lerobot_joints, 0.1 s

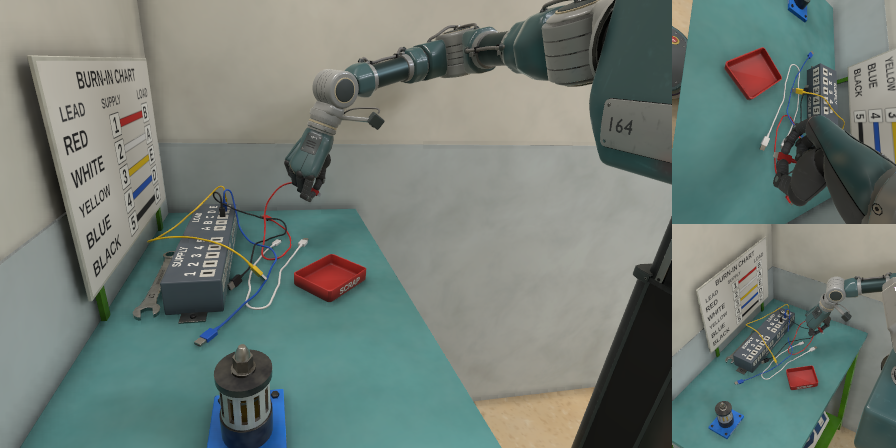R joints 66 89 -81 110 82 -56 -35, 422 -411 932, -4 -42 -91, 59 72 -36, 1, tips 17 35 106, 20 57 108, 7 45 63, -10 43 56, -22 42 51. Torso joints 738. Base. Camera 516 367 1194, -17 -91 -39, -98 17 4
{"j1.pos": 66.1, "j2.pos": 89.2, "j3.pos": -81.1, "j4.pos": 110.2, "j5.pos": 82.5, "j6.pos": -56.4, "j7.pos": -35.2, "grip.pos": 1, "thumb_x.pos": 17.3, "thumb_y.pos": 34.6, "thumb_z.pos": 106.2, "index_x.pos": 19.9, "index_y.pos": 56.6, "index_z.pos": 108.0, "middle_x.pos": 6.6, "middle_y.pos": 44.8, "middle_z.pos": 62.9, "ring_x.pos": -10.4, "ring_y.pos": 43.1, "ring_z.pos": 56.1, "little_x.pos": -21.9, "little_y.pos": 41.6, "little_z.pos": 51.1, "t1.pos": 738.0, "forward.pos": 0.0, "left.pos": 0.0, "turn_left.pos": 0.0}

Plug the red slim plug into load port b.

{"j1.pos": 65.9, "j2.pos": 83.8, "j3.pos": -80.3, "j4.pos": 109.4, "j5.pos": 68.2, "j6.pos": -56.6, "j7.pos": -20.6, "grip.pos": 0, "thumb_x.pos": 20.4, "thumb_y.pos": 51.0, "thumb_z.pos": 97.2, "index_x.pos": 22.0, "index_y.pos": 40.6, "index_z.pos": 97.2, "middle_x.pos": 6.6, "middle_y.pos": 44.6, "middle_z.pos": 63.1, "ring_x.pos": -10.7, "ring_y.pos": 42.7, "ring_z.pos": 55.6, "little_x.pos": -21.2, "little_y.pos": 41.0, "little_z.pos": 51.7, "t1.pos": 738.0, "forward.pos": 0.0, "left.pos": 0.0, "turn_left.pos": 0.0}
